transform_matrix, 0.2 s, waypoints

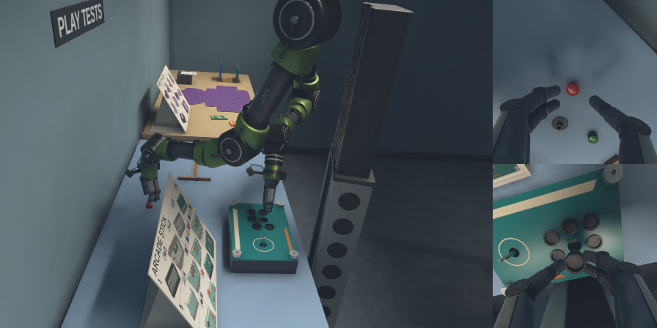R 121 35 124, 0 0 -100, 8 -100 0, 24, tips 0 -22 145, 12 20 146, -12 19 146. L 563 -13 49, 0 0 -100, 71 -71 0, 42, tips 0 30 145, 12 -29 146, -12 -29 146. Base. Camera 81 1106 820, 10 -88 -46, -98 -16 8
right matrix: 0.997 0.080 -0.004 0.121 0.080 -0.997 0.001 0.035 -0.004 -0.001 -1.000 0.124; gripper: 0.024; thumb: 0.000 -0.022 0.145; index: 0.012 0.020 0.146; middle: -0.012 0.019 0.146
left matrix: 0.709 0.705 0.000 0.563 0.705 -0.709 0.005 -0.013 0.004 -0.003 -1.000 0.049; gripper: 0.042; thumb: 0.000 0.030 0.145; index: 0.012 -0.029 0.146; middle: -0.012 -0.029 0.146
base: 0.000 0.000 0.000

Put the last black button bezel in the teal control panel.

right matrix: 0.997 0.080 -0.004 0.125 0.080 -0.997 0.001 0.035 -0.004 -0.001 -1.000 0.114; gripper: 0.009; thumb: 0.000 -0.010 0.141; index: 0.012 0.009 0.143; middle: -0.012 0.011 0.144
left matrix: 0.709 0.705 0.001 0.563 0.705 -0.709 0.005 -0.012 0.004 -0.003 -1.000 0.049
